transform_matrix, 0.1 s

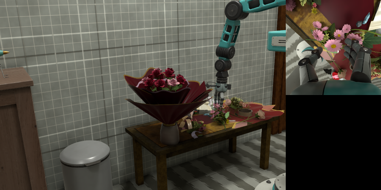R 467 138 119, 2 6 -100, 85 -53 -2, 53, tips 0 -35 122, 19 33 123, 0 33 123, -19 34 123. Camera -714 1235 604, 86 -43 -25, -46 -89 -6
matrix: 0.532 0.846 0.019 0.467 0.844 -0.532 0.065 0.138 0.065 -0.019 -0.998 0.119; gripper: 0.053; thumb: 0.000 -0.035 0.122; index: 0.019 0.033 0.123; middle: 0.000 0.033 0.123; ring: -0.019 0.034 0.123

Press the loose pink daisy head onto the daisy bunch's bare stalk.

matrix: 0.532 0.846 0.020 0.467 0.844 -0.532 0.065 0.138 0.066 -0.018 -0.998 0.113; index: 0.019 0.034 0.123
